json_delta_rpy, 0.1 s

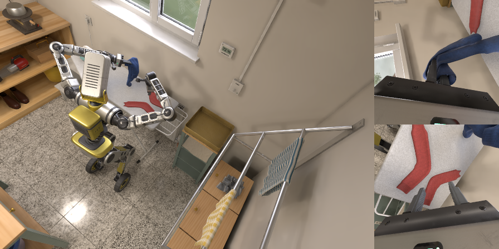R 395 -156 1074, 24 24 -94, 67 66 34, 58. L 502 86 1127, 64 -72 -28, 12 45 -89, 4. Base. Camera -514 -780 2195, 58 16 -80, 48 -86 18

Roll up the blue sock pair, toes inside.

{"left": {"position": {"x": -2.7, "y": -5.1, "z": 4.2}, "rotation": {"roll": 1.8, "pitch": -2.4, "yaw": -1.4}, "grip": 0.00}}
